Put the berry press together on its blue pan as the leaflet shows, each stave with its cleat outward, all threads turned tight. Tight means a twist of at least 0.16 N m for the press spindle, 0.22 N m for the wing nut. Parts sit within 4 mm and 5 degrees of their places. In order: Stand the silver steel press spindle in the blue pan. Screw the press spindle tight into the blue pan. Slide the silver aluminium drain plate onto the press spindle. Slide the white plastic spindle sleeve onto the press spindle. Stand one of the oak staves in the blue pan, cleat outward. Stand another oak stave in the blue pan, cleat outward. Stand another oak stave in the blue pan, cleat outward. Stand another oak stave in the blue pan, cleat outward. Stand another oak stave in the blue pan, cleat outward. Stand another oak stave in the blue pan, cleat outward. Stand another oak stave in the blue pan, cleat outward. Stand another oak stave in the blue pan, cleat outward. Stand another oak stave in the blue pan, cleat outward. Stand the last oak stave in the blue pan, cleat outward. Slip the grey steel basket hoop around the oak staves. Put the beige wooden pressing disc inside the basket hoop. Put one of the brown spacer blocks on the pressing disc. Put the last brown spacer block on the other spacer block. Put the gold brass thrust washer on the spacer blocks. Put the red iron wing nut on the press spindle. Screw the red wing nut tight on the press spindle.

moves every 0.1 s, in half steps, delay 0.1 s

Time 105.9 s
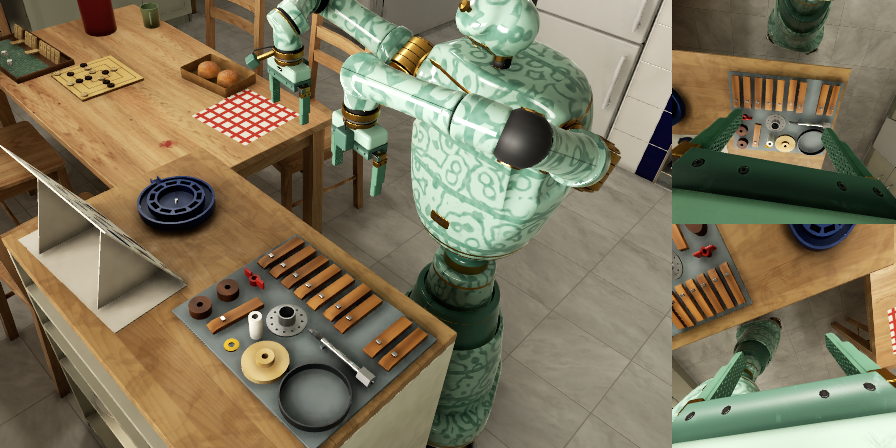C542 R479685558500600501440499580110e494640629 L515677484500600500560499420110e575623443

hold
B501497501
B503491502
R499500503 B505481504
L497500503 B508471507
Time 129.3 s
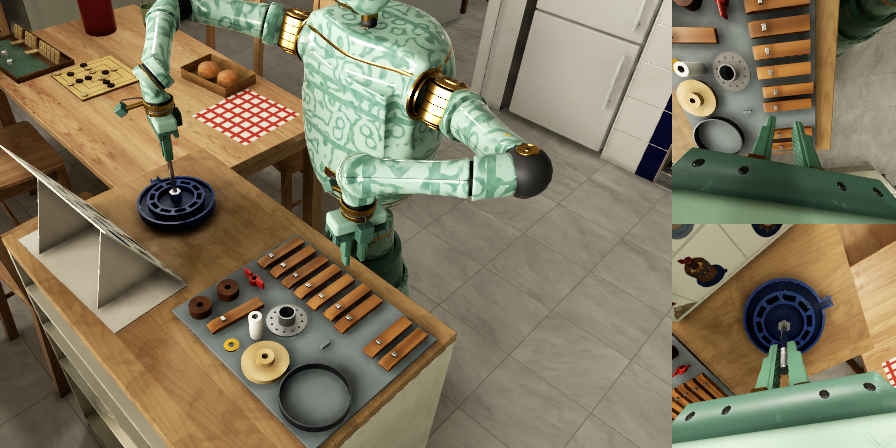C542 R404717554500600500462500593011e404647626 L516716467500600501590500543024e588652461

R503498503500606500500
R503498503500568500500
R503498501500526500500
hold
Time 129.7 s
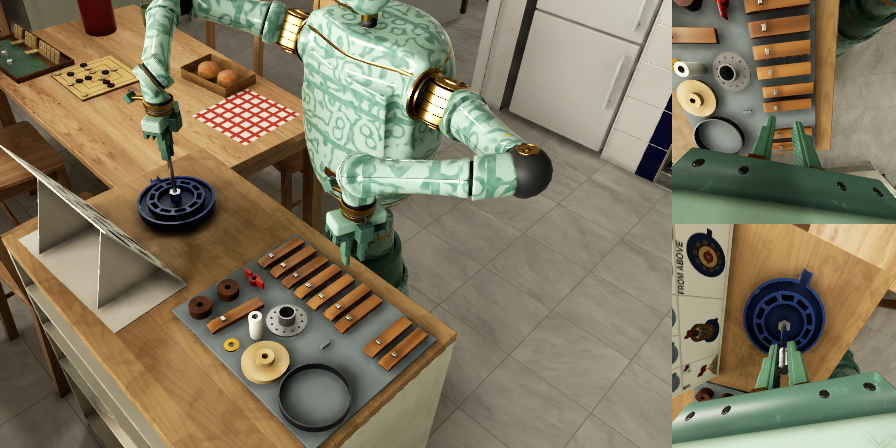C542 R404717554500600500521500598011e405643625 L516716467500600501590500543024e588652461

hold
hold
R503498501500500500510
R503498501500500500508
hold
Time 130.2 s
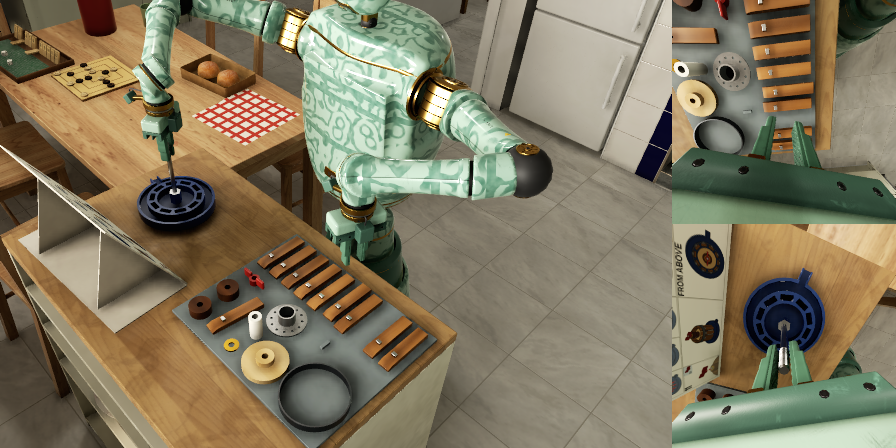C542 R404717554500600500522500598021e405643624 L516716467500600501590500543024e588652461

hold
R501500502500494500500
R501500502500456500500
R502500499500416500500
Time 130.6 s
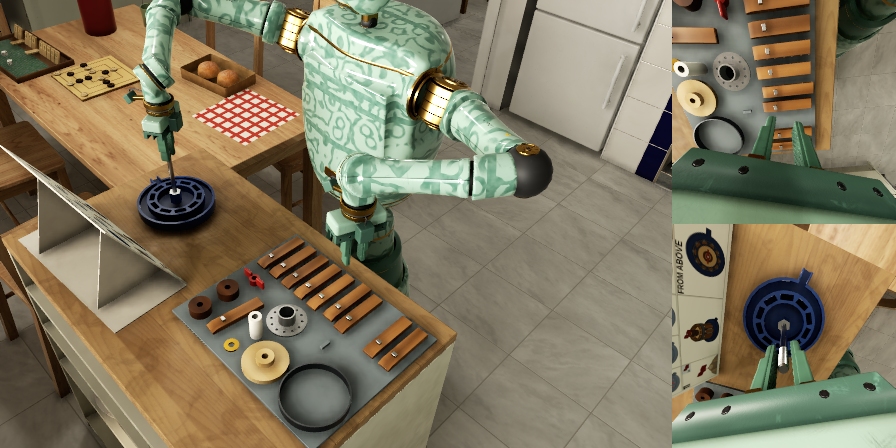C542 R405717554500600500520500598019e405643625 L516716467500600501590500543024e588652461

R502498499500396500500
R500500500500390500500
R500500500500390500500
R500500500500390500500e498518505
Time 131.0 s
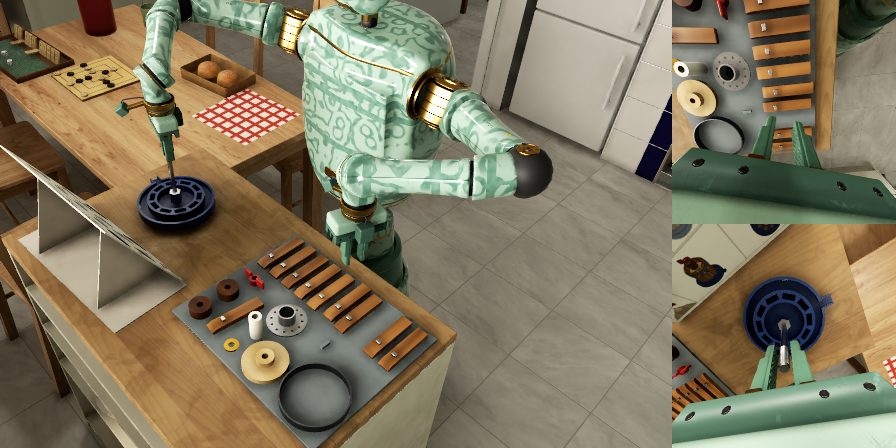C542 R405717554500600500454500589019e404648626 L516716467500600501590500543024e588652461

R501498502500392500500
R503498501500392500500
R503500501500390500500
R503502501500390500500
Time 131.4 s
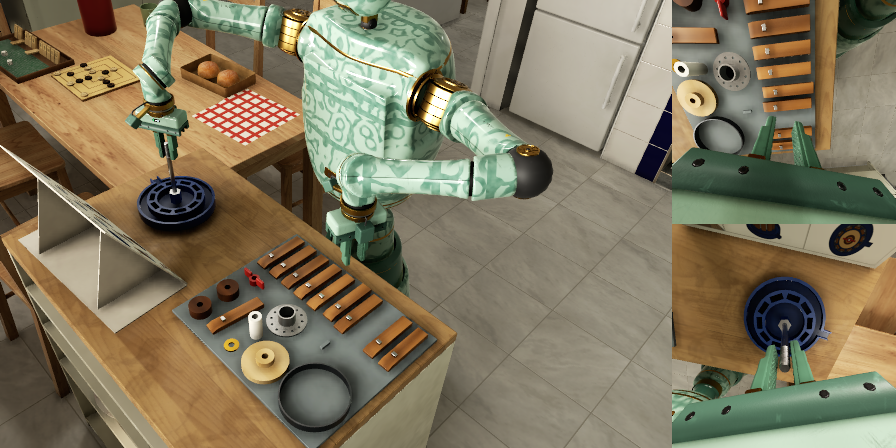C542 R405717554500600499402500520019e404652626 L516716467500600501590500543024e588652461

R501500502500390500500
R501498502500390500500
R501498502500392500500
R501500502500392500500
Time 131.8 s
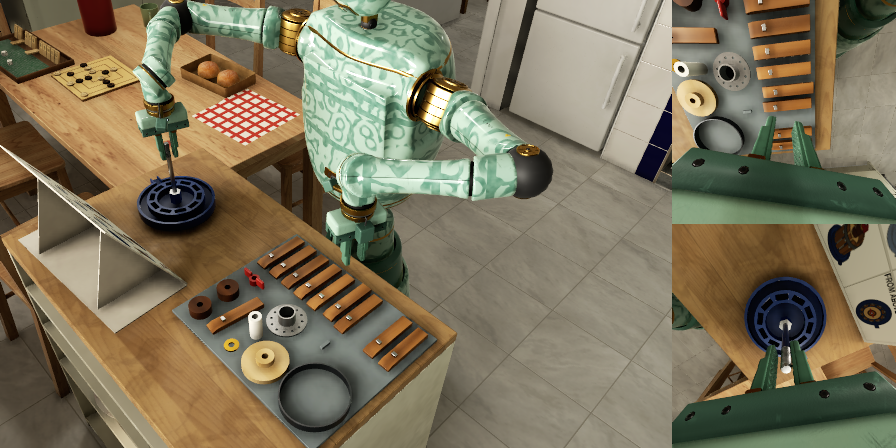C542 R405717554501600500417500444019e403657627 L516716467500600501590500543024e588652461

R501500502499392498500
R501500502499390498500
R501500502498390501500e500514500
R501500502498390501500
